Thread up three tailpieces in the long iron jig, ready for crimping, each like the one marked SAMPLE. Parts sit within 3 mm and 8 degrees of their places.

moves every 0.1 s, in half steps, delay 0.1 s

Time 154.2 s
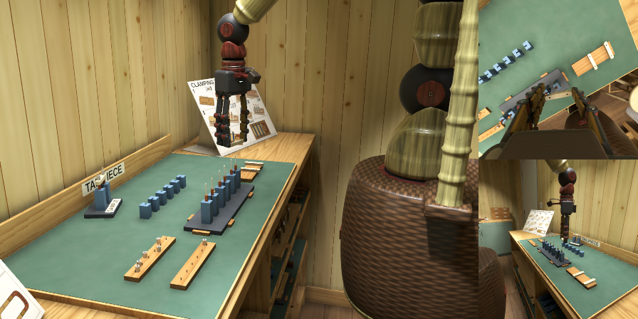C517 R498570528500600500573500568060e573434496

R489506466500462500500
R493516477500464500500
R499518490498466501500
R501512497498478501500
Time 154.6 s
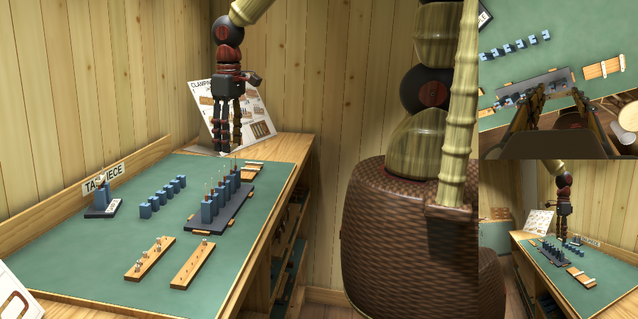C517 R495573520501600501550499587060e571435494

hold
hold
R504496501
hold
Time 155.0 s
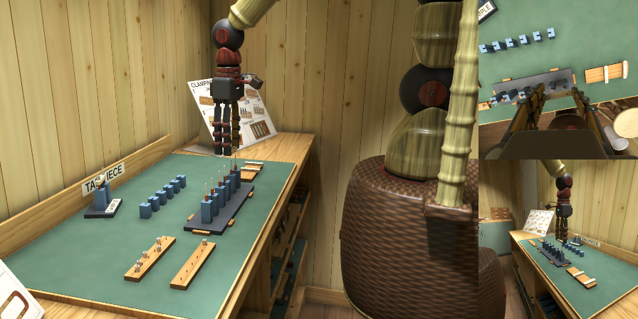C517 R495574520500600500544500590060e570436494

hold
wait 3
R504498501
R506504500
R506508500
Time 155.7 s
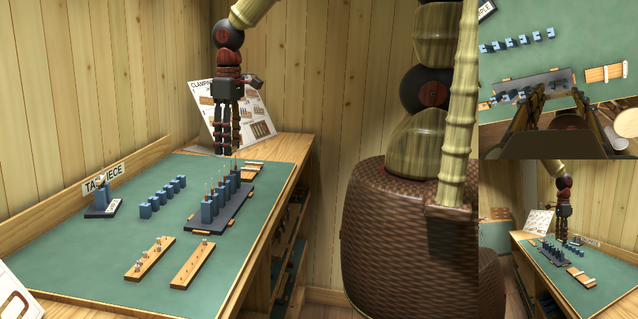C517 R495574520500600500544500590060e570436494

R504510499
R504508499
R504508501
R503508501
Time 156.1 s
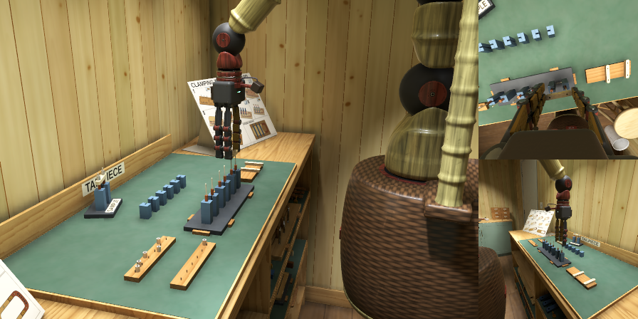C517 R495576520501600500544500590060e569436494

R503510501
R503510501
R503510501
R503508501
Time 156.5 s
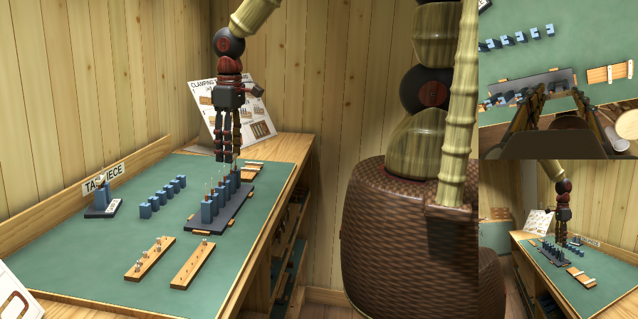C517 R495579520501600500544500590060e567437495

R504508501
R504508501
R504508501
R502508499
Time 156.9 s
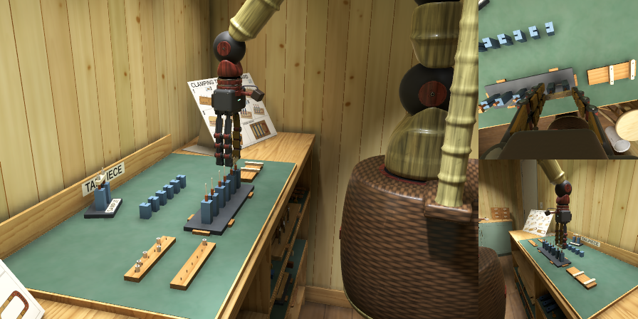C517 R495582520500600500544500590060e566438495

R502510499
R504510501
R504506501
R503500501501498502512
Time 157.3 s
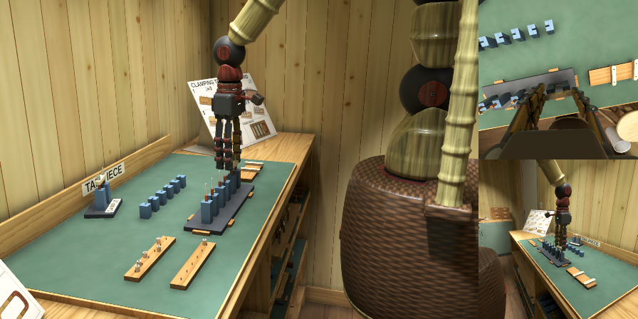C517 R496584520501600500544500590060e565439496

hold
R503498501500500500500
hold
hold
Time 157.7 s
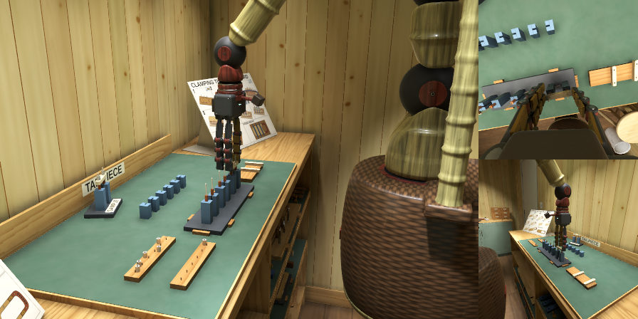C517 R496584520500600500544500590060e565439496

hold
hold
hold
hold
hold
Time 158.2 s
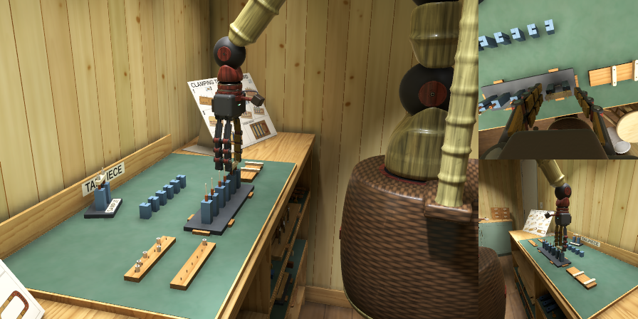C517 R496584520500600500544500590072e564439496

R503482501
R503464501500502500500
R504450507500516500500
R511450513500530500500
R513456527500540500500
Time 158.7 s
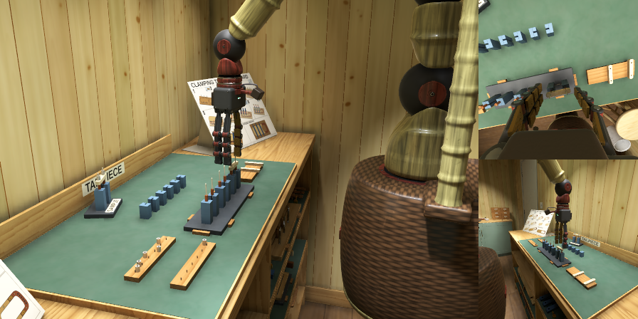C517 R496579520500600500547500588072e568437495

R517466539500542500500
R518482549500542500500
R521496550500540500500
R521506550500540500500
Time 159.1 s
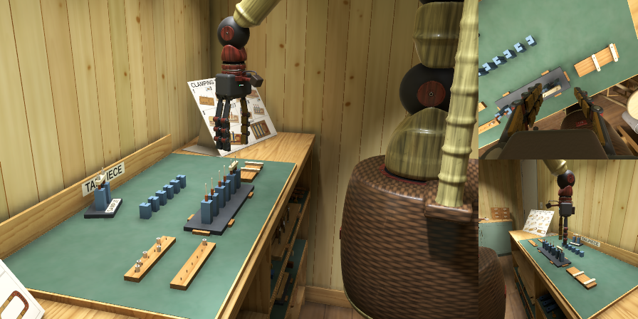C517 R498572527500600500570500571072e572435496

R521510550500540500500
R521514550500540500500
R520518548502540499500
R521520546502540499500
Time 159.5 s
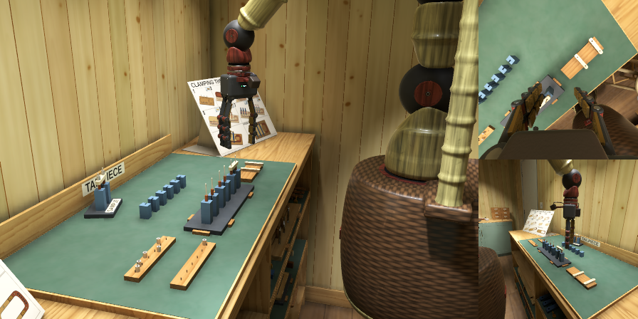C517 R502575537500600499587500548072e572436500

R521522546500540500500
R519522546501540502500
R519522546503542501500
R521524544502540499500
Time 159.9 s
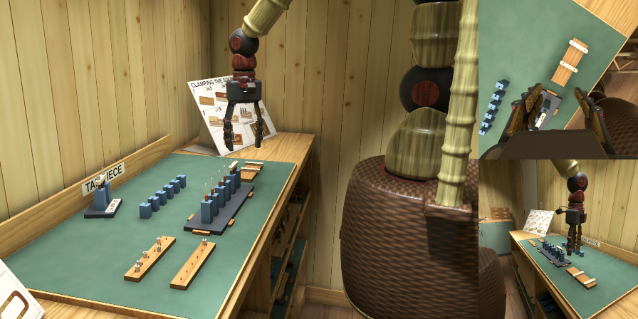C517 R505580547500600499598500522072e570438505

R518526542500540500500
R518528541500540500500
R519530538502540499500
R516534530502540499500
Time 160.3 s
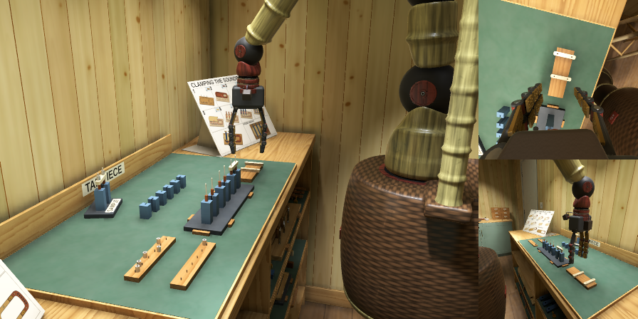C517 R508585555500600499600500496072e568441511

R513538525501540502500
R509536514501540502500
R506530504502538499500
R504516499502524499500
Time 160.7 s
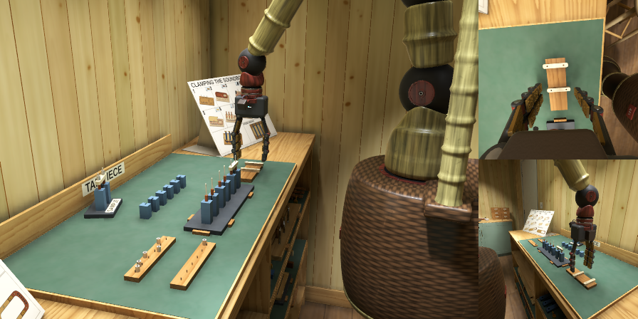C517 R511592561499600500595500468072e565445517

hold
R502496499
hold
hold
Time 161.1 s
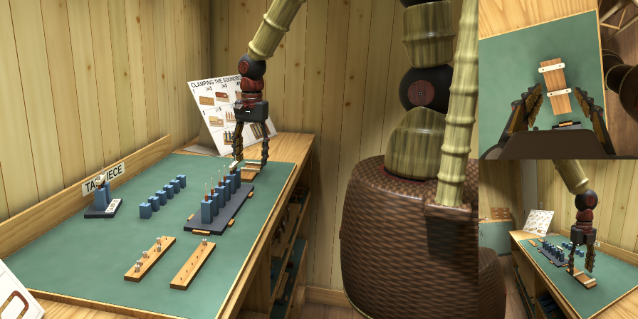C517 R511596561500600500589501455072e564446517

hold
hold
R501496497
hold
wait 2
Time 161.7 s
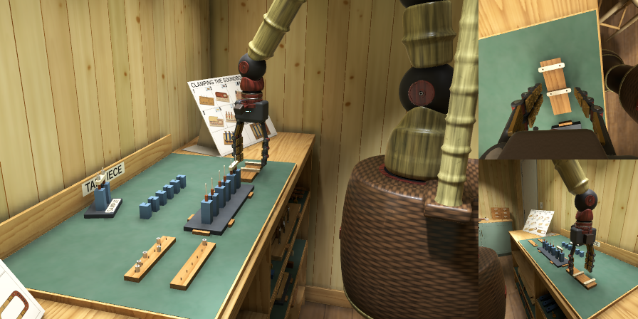C517 R511596561500600500589501455072e564446517

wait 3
R502508499
R501516497
R503522497
R502518499500500500481
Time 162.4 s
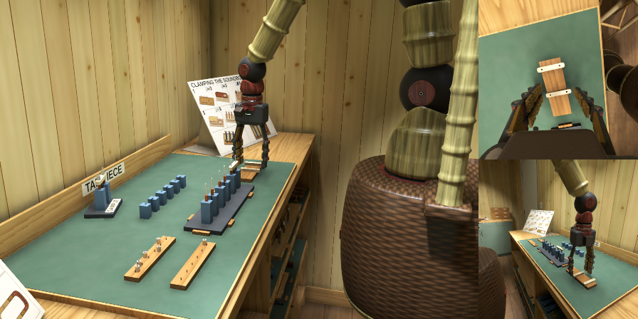C517 R511598561500600500589500455072e563447518

R502512499
R502504499
hold
hold
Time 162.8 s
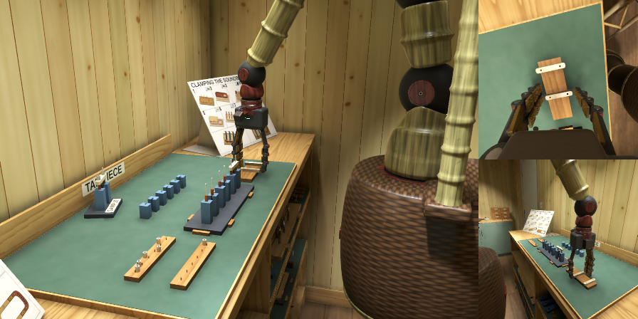C517 R511601561500600500589500455072e561449519

hold
hold
hold
hold
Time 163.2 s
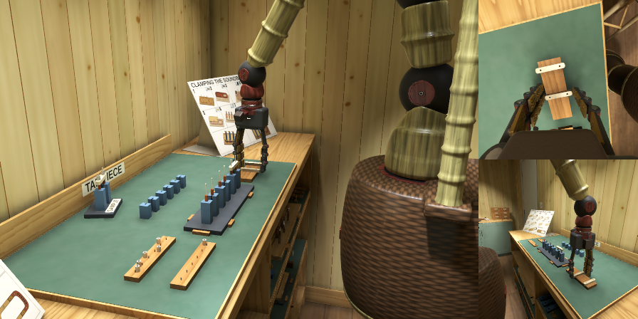C517 R511601561500600500589500455062e561449519

hold
R502482499
R501464497500498500500
R497442490500484500490
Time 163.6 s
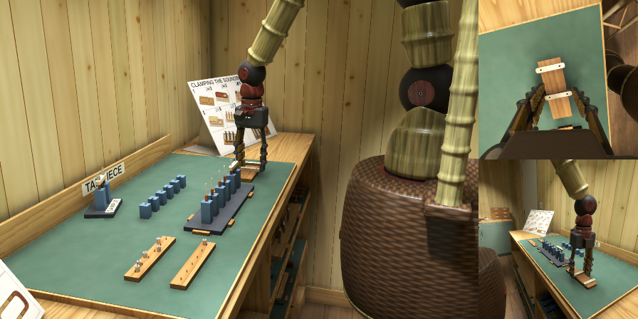C517 R511599561500600500590500455060e562448519

R496432480500470500500
R490428470500462500500
R486436458497460499500
R481446449497460499500
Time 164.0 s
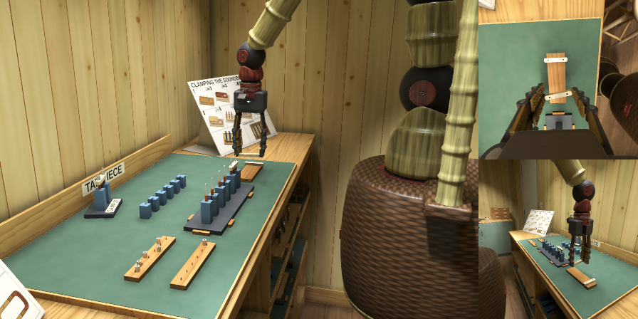C517 R510588557499600501596501471060e567442512

R479454444498458501500
R479460437500458500500
R476462434500460500500
R478468432498460501500
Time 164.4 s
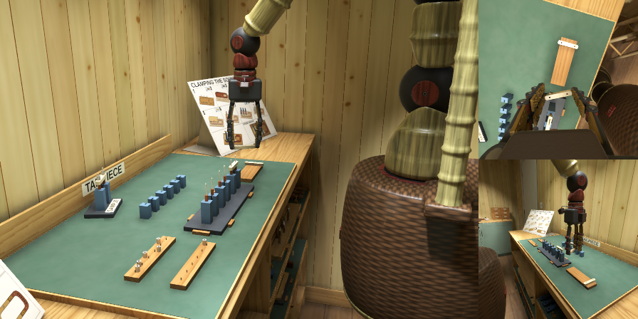C517 R506578546500600500600500500060e571437504

R476472432498460501500
R478476432498460501500
R477478430498460501500
R477480430498460501500
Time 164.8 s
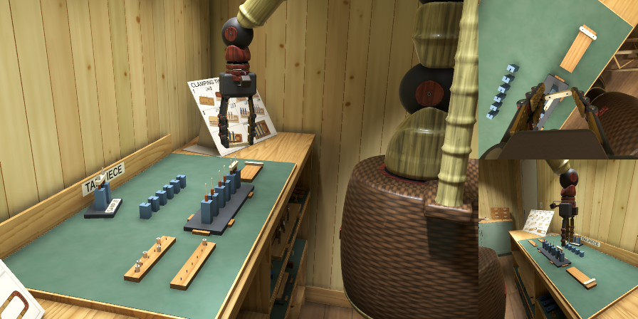C517 R500573532500600501596500528060e573435498

R477480430498460501500
R477482430498460501500
R477486430498458501500
R476490428498458501500
